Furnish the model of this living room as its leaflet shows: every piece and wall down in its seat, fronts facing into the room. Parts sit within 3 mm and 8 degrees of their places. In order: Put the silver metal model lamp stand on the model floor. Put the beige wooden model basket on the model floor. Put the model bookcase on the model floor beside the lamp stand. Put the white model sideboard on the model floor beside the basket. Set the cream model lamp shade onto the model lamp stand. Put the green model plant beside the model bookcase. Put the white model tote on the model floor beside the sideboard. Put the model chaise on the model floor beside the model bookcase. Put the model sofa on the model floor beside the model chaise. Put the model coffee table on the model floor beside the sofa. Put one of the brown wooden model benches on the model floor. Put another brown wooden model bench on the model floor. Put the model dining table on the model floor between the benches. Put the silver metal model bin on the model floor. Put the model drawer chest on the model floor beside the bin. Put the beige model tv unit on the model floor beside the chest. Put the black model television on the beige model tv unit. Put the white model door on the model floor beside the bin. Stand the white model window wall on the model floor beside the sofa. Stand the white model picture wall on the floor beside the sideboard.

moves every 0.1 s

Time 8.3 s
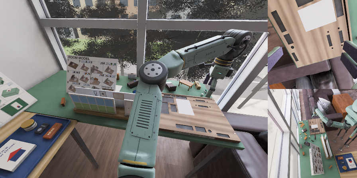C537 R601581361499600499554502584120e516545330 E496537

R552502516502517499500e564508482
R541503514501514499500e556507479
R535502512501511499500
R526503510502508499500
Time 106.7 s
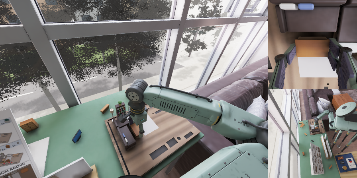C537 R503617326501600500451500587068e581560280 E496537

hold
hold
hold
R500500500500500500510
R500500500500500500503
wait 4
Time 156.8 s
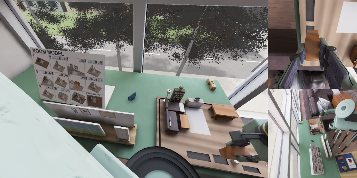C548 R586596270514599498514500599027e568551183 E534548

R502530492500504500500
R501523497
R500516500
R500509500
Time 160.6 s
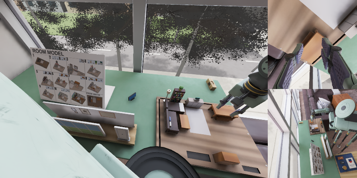C548 R607598316511599507449500586041e594555223 E534548

R528508563501473499500e514510557
R528507564501473499500e510509559
R528506563501474499500e505507560
R528506563501473499500e500506562
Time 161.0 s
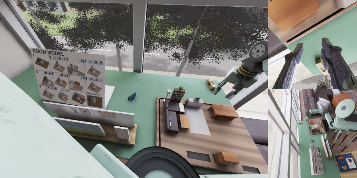C548 R618601342507599511420499560041e598558248 E534548

R527505561501474498500
R525504557501476498500
R523505551501479499500
R520508543501482499500
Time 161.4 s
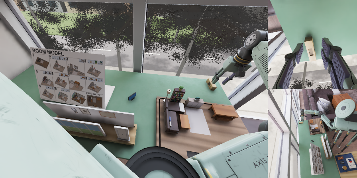C548 R628602365503599513405499530041e594561275 E534548

R515513533501486498500
R511516522501490498500
R507517512
R504514504
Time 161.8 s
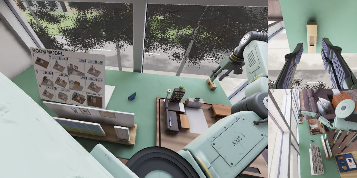C548 R633608376501599514401499515041e589564289 E534548

R501508501
Re501498497
R500500500
hold
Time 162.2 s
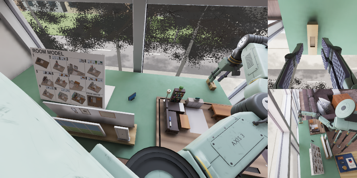C548 R633610376502599514401500515041e590564289 E534548

R500502500
R500507500500499500500
R500513500
R500518500
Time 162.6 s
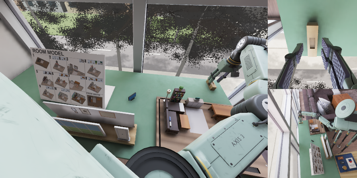C548 R633613376502599514401500515041e590566288 E534548

R500519500
R500516500
R501511500
R500505500
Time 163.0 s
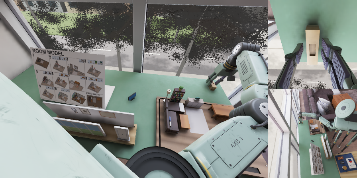C548 R633619376502599514401500515041e591569287 E534548

R500502500
hold
R500500500500500500473
hold
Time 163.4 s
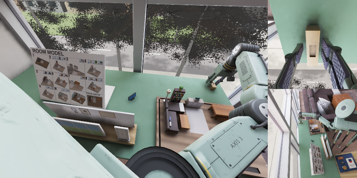C548 R633620376502599514401500515040e591570287 E534548

hold
hold
hold
hold
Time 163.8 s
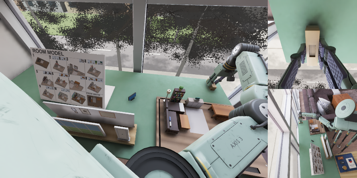C548 R633620376502599514401500515025e591570287 E534548

hold
hold
hold
hold
R500491500
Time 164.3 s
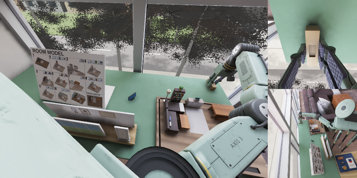C548 R633620376502599514401500515024e591570287 E534548

R497482497
R487477485e509487477
R477478471e516486456
R468478459
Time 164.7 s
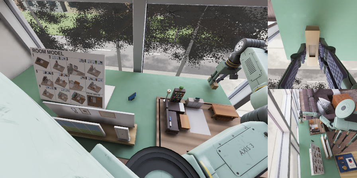C548 R628612370503599514401501515024e594565278 E534548

R462476453
R460477451e509490444
R461478452e505489450
R465480457e501489457
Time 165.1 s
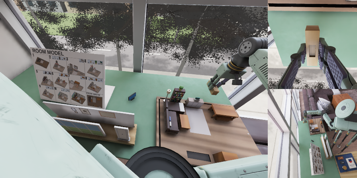C548 R612602351504599515401501515024e598561254 E534548

R470483464
R475486470
R479488475
R486494482
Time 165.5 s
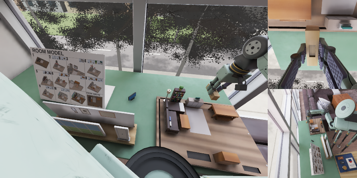C548 R602596338503599515401501515024e598558242 E534548

R491499489
R496501495
hold
hold
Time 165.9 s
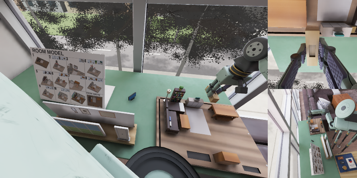C548 R599596335502599514401500515024e598559239 E534548

R500500500
B499499500
B492496501
B480490501
B466484502
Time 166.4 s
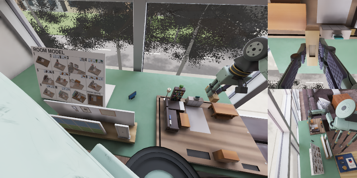C548 R599596335502599514401500515024e598559239 E534548

B454478502
B447475502
B445474502
B449476502
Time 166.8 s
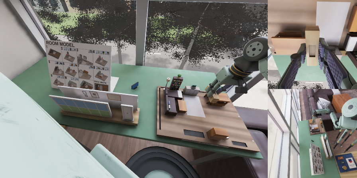C548 R599595335502599514401500515024e598559239 E534548

B457479502
B468484502
B483491501
hold
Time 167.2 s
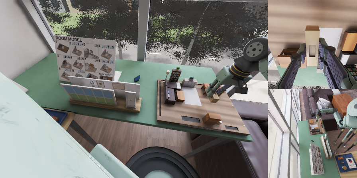C548 R599595335502599515401500515024e598559240 E534548

hold
hold
hold
hold
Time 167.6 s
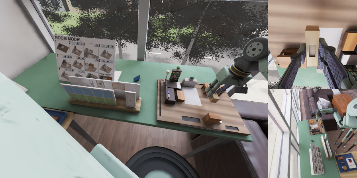C548 R599596335502599514401500515024e598559239 E534548

hold
R497498498500504500500
R493496496500509500500
R488498493500515500500
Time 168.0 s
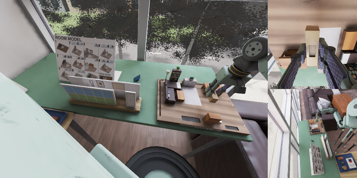C548 R597595334503599514403500523024e598558239 E534548

R484503490500520500500
R481506487500525500500e496490488
R479508486500529501500
R477508484500532501500
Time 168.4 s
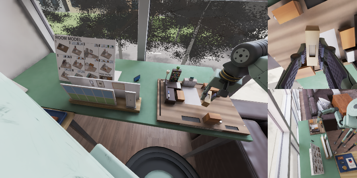C548 R589597329508599512418500557024e596555234 E534548

R476507484500532501500
R475508484500533500500e494484494
R474509485500533500500e494483496
R475509484500532501500e494484497
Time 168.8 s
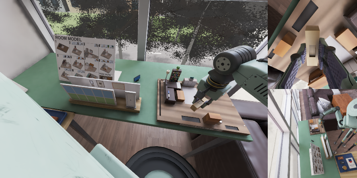C548 R579601322514599507453500588024e594549231 E534548

R478509484500532501500
R483506484500531501500
R489504484500529501500
R495503485500526501500e499503497
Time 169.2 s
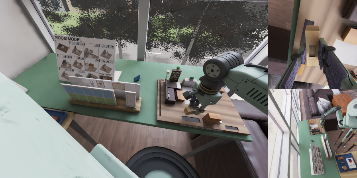C548 R572603315514599501494500600024e592544229 E534548

R499505486499523500500e503510496
R501512490499517500500
R501518493500511500500
R501519497500505500500
